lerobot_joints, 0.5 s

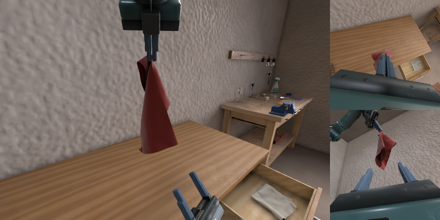R joints 9 11 -30 96 -9 47 -145, 449 -18 1025, 35 54 77, 82 -57 2, 71. L joints 155 11 -117 67 -63 87 57, 504 81 1367, 63 12 -77, 19 -98 0, 2. Torso joints 369. Base. Head 6 17. Camera 122 9 1342, 95 10 -30, 10 -99 0
{"right_j1.pos": 9.0, "right_j2.pos": 10.8, "right_j3.pos": -29.7, "right_j4.pos": 95.6, "right_j5.pos": -8.8, "right_j6.pos": 47.4, "right_j7.pos": -145.4, "right_grip.pos": 64, "left_j1.pos": 154.8, "left_j2.pos": 10.5, "left_j3.pos": -116.7, "left_j4.pos": 67.1, "left_j5.pos": -62.8, "left_j6.pos": 86.8, "left_j7.pos": 57.1, "left_grip.pos": 2, "t1.pos": 368.7, "forward.pos": 0.0, "left.pos": 0.0, "turn_left.pos": 0.0, "pan.pos": 5.8, "tilt.pos": 17.2}

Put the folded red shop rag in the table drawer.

{"right_j1.pos": 14.6, "right_j2.pos": 9.5, "right_j3.pos": -32.5, "right_j4.pos": 90.5, "right_j5.pos": -7.5, "right_j6.pos": 51.5, "right_j7.pos": -139.8, "right_grip.pos": 64, "left_j1.pos": 154.8, "left_j2.pos": 10.5, "left_j3.pos": -116.7, "left_j4.pos": 67.1, "left_j5.pos": -62.8, "left_j6.pos": 86.9, "left_j7.pos": 57.1, "left_grip.pos": 0, "t1.pos": 368.7, "forward.pos": 0.1, "left.pos": 0.1, "turn_left.pos": 0.0, "pan.pos": 5.8, "tilt.pos": 17.3}
